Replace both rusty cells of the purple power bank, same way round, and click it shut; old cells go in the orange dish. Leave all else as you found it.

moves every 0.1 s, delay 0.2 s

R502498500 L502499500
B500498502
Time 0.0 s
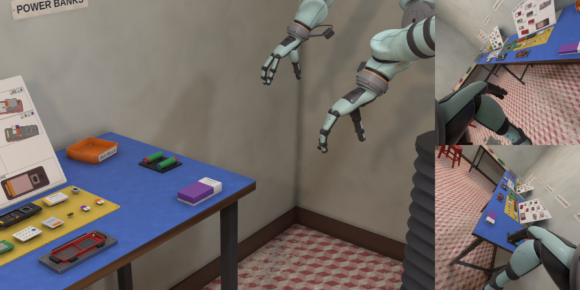C523 R544621658500600500412500453080t513490603i518589604m503590605e612525688 L564621543500600500588500548081t513510603i518411604m503411605e626547498

L501498499 B499491508
B497482516
B496474524
B496466531
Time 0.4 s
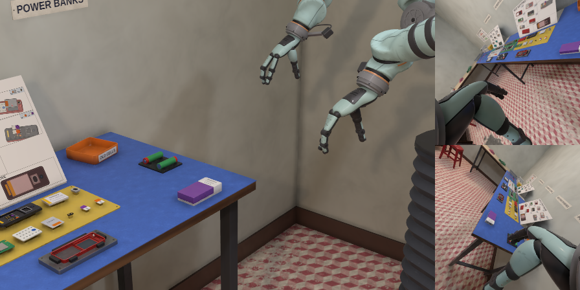C523 R542620657500600500413500451080t513490603i518589604m503590605e608525691 L564621542500600500587500550081t513510603i518411604m503411605e627547501

R499500504 B495458538
B494451544
B494446550
B494441554
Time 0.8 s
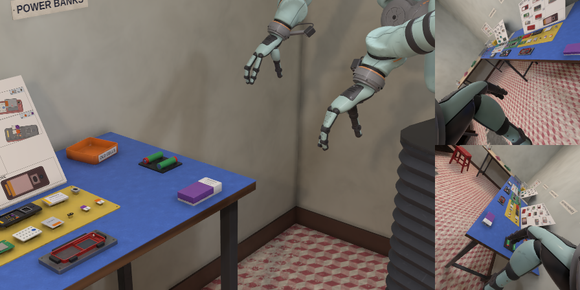C523 R525621660500600500420500439080t513490603i518589604m503590605e590525700 L563620550500600500579500561081t513510603i518411604m503411605e631547514

B493437557
L500499501 B493435559
B494434561
B494434561
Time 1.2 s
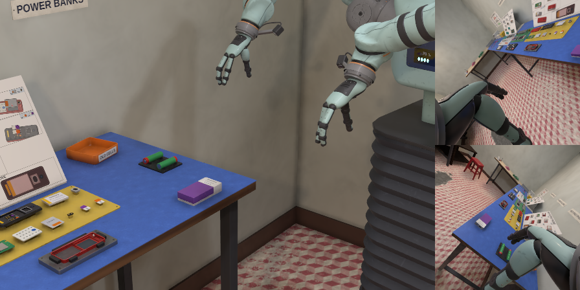C523 R507621660500600500431500428080t513490603i518589604m503590605e561525710 L562621556500600500569500573081t513510603i518411604m503411605e634547534

B493435559
B493437557
B494441554
B494446549
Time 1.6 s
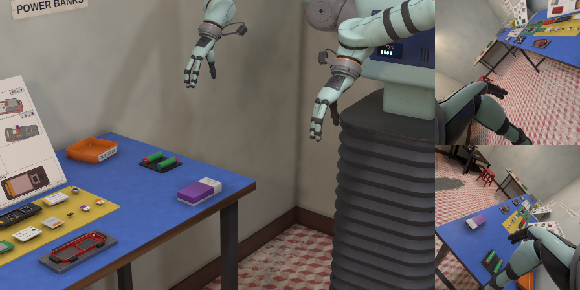C523 R485621655500600500445500416080t513490603i518589604m503590605e529525714 L558621564501600500554500584081t513510603i518411604m503411605e634547555

B494451544
B495458539
B496465532
B497473524
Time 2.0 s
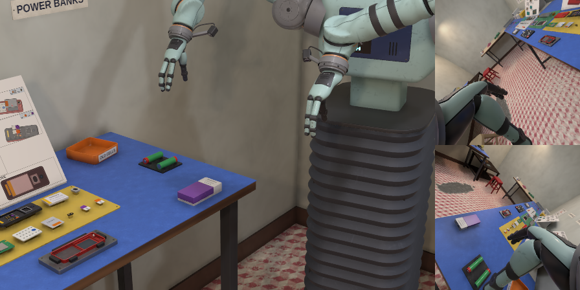C523 R468621648501600500459500409080t513490603i518589604m503590605e505525714 L554621569501600500541500591081t513510603i518411604m503411605e631547570

B498482517
B498491509
hold
hold
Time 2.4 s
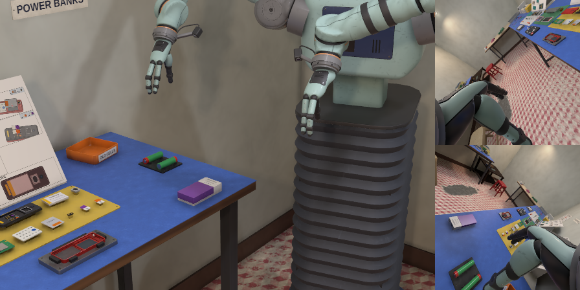C523 R463621646501600500463500407080t513490603i518589604m503590605e496524712 L552621571501600500537500593081t513510603i518411604m503411605e629547576

hold
hold
hold
hold
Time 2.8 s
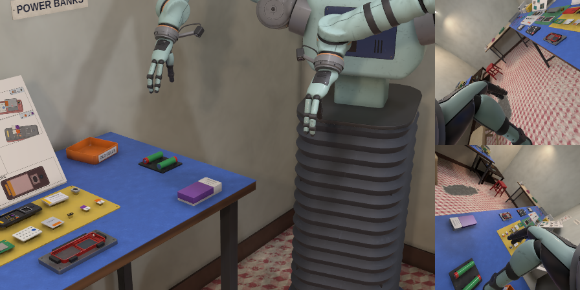C523 R464621646500600500463500407080t513490603i518589604m503590605e496525713 L553621570500600500537500593081t513510603i518411604m503411605e629547577

hold
hold
hold
R501502500e499504497 L501503500e497502500
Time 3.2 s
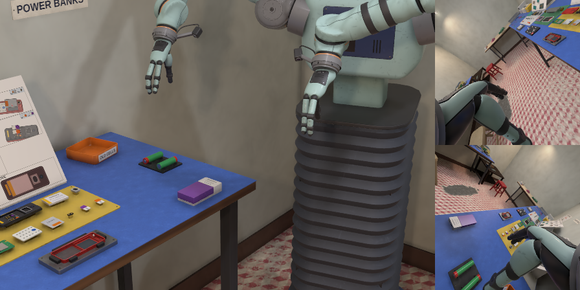C523 R464621646500600500463500407080t513490603i518589604m503590605e496525713 L553621571501600500537500593081t513510603i518411604m503411605e629547577

R500510500e499509495 L500510501e496507500
R500517500e500516495 L500517500e496513499
R501521500e500520495 L501522499e496517497
R502525500501500500500e498523495 L501525500501500500500e495519496
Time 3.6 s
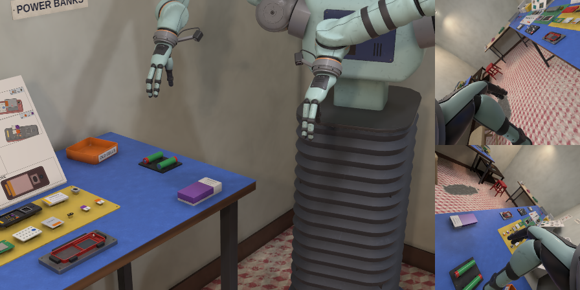C523 R463626646500600500463500407080t513490603i518589604m503590605e495529711 L553626571501600500537500593081t513510603i518411604m503411605e627550576

R502523500e498523496 L502524500e495519496
R502519500e500521497 L502520501e496519496
R501517501e501520498 L502518501e496518495
R501517501e501520498 L501517501e496518495
